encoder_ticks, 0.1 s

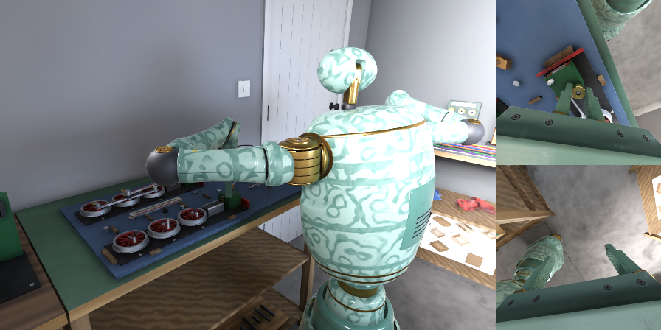R joints 105 135 -76 131 145 -130 -121, 169 -530 132, 2 -2 -100, -27 -96 1, 98. L joints 98 55 -82 132 -127 117 85, 387 209 80, 0 0 -100, -74 67 0, 23. Torso joints 252. Base. Camera -324 817 508, 67 -66 -33, -70 -72 1
3244,3586,1185,3540,3698,571,670,98,3162,2676,1114,3551,600,3376,3020,23,252,0,0,2048

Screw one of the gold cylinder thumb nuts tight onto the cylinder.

3243,3585,1186,3539,3698,571,670,98,3213,2679,1056,3549,636,3330,2724,0,252,0,0,2048
